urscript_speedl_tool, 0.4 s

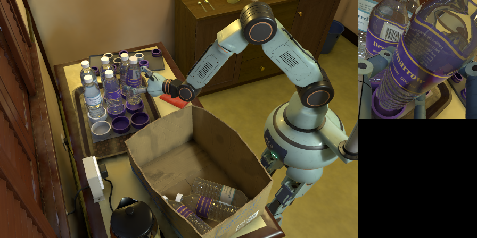R -181 874 1028, -90 19 40, 41 6 91, 68, tips 0 -40 152, 27 24 147, -41 30 147. Base. Camera 1021, 0 73 69, 100 0 0

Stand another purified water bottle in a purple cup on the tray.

speedl(in_tool([-0.070, 0.001, 0.036, -0.10, -0.17, -0.07]), a=5)
rq_move(159)
set_thumb([0.000, 0.000, 0.000])
set_index([0.000, 0.000, 0.000])
set_middle([0.000, 0.000, 0.000])
set_base([0.000, 0.000, 0.000])
